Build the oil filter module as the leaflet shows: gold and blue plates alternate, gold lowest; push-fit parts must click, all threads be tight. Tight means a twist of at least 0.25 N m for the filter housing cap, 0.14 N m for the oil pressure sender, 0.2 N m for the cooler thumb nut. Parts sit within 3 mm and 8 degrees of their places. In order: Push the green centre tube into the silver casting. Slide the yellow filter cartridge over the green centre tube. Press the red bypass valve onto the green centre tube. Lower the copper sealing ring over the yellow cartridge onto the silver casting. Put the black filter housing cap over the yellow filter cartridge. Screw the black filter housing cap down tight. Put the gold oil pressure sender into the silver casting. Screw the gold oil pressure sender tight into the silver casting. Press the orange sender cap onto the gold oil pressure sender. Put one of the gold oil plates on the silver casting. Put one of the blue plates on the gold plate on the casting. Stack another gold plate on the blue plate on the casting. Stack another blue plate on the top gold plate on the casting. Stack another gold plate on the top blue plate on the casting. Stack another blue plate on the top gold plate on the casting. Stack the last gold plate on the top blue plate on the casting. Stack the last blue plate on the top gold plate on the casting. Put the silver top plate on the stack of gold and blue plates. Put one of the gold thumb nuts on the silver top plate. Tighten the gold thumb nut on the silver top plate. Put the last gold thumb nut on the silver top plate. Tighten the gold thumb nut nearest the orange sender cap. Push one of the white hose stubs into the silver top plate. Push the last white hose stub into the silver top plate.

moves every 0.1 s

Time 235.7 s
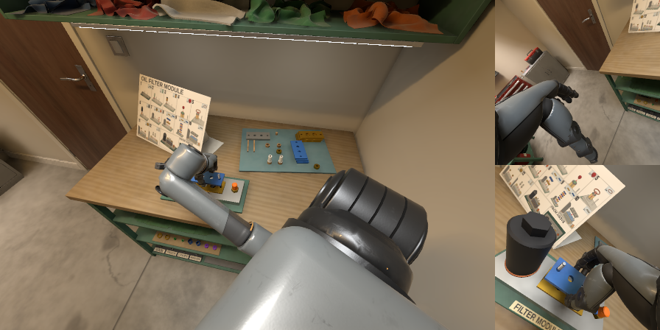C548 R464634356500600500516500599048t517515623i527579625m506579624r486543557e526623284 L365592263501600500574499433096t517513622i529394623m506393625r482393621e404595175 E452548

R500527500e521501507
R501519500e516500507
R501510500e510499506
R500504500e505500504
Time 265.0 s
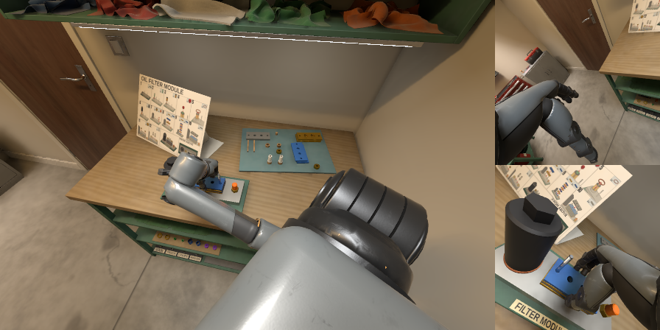C548 R464639356500600500518500598049t516514624i526579625m506580624r486542556e532623289 L365592263501600500574499433096t517513622i529394623m506393625r482393621e404595175 E452548

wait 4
R500499501
hold
hold
Rt501517497i499491499m500492498
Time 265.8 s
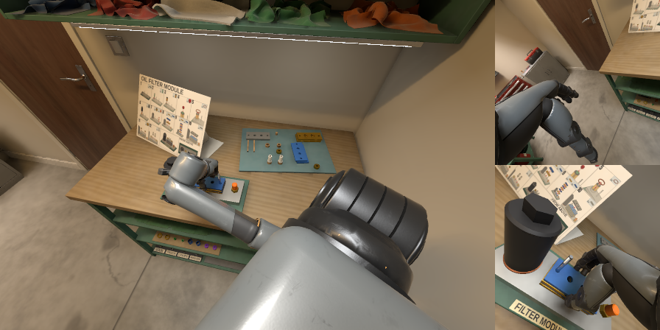C548 R464638356500600500518500598049t516514624i526579625m506579624r486542556e532623289 L365592263501600500574499433096t517513622i529394623m506393625r482393621e404595176 E452548

Rt500506500i500497500m500497500e503499504
Rt500499500i500501500m500501500
Rt500499500
Rt500499500i500502500m500502500e503500503
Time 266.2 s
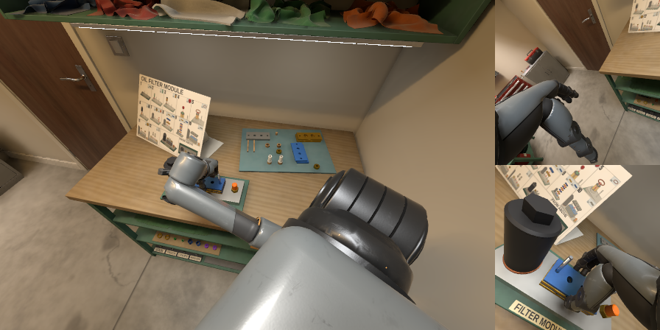C548 R464638356500600500518500598053t516512624i527581625m506581625r486542556e533623290 L365592263501600500574499433096t517513622i529394623m506393625r482393621e404595175 E452548

Rt500499500i500503500m500503500
Rt500495500i501506500m500506500r500499502
Rt500490500i501510500m500510500r500499505
Rt501488500i501511500m500512500r500499505
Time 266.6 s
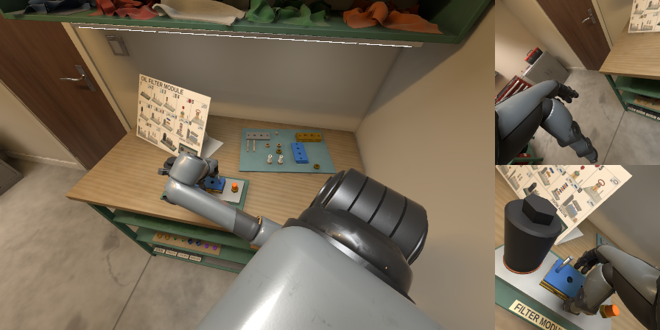C548 R464638356500600500518500598068t516505624i527589625m506589625r487541560e533623291 L365592263501600500574499433096t517513622i529394623m506393625r482393621e404595175 E452548

Rm500508500r500499506
Rr500499505
Rr500499504
R500499500
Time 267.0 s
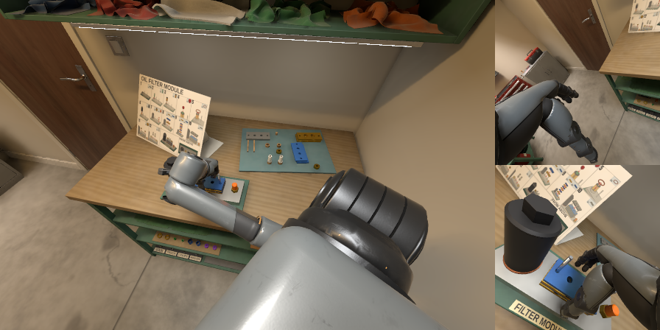C548 R464638356500600500518500598080t517498624i528594625m506595625r487540566e533623291 L365592263501600500574499433096t517513622i529394623m506393625r482393621e404595175 E452548

R500494500r500500501e502499507
R501486500e501498510
R503473503500499500500
R507463507
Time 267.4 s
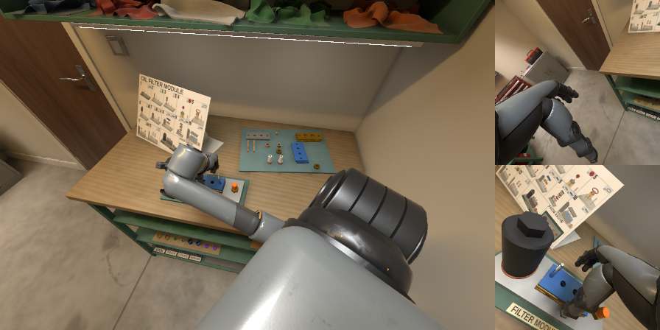C548 R465630357500600500517500598080t517498624i528594625m506595625r487540566e533622294 L365592263501600500574499433096t517513622i529394623m506393625r482393621e404595175 E452548

R516464517500498500500
R526472527e501496512
R533484534500498500500e508497510
R536495538e516497510
